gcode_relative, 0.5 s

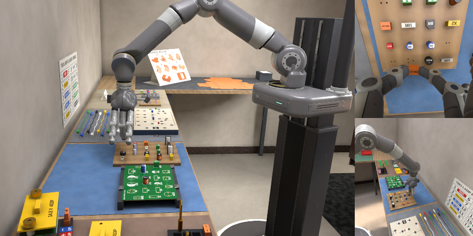R 664 -213 75, 2 3 -100, 42 91 3, 17, tips 0 -22 176, 30 111 168, 0 18 178, -30 112 168. Base. Camera 1043 994 518, -43 -85 -29, -90 44 3

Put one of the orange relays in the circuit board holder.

G91 G1 X-12.5 Y61.2 Z7.2 A0.1 B0.1 C-39.3 S1.9
M100 (index) 0.0 -3.8 2.3
